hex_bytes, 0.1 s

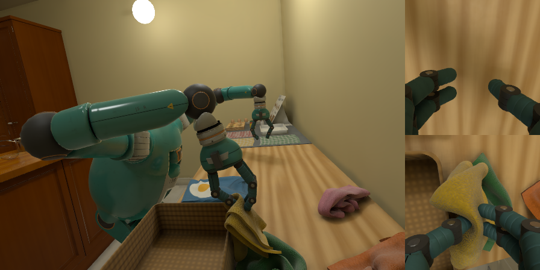R 51 241 438, 26 96 -5, 94 -27 -22, 5, tips 0 -8 145, 12 14 147, -12 15 146. L 285 257 1130, 0 100 0, 97 0 -24, 35, tips 0 26 145, 12 -26 147, -12 -25 147. Base. Camera 1156, -2 18 98, 99 12 0

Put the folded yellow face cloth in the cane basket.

8007E37FF800800800FFF800800800800800800800800800800800800800800800B9A800800800800800800800800800800800800
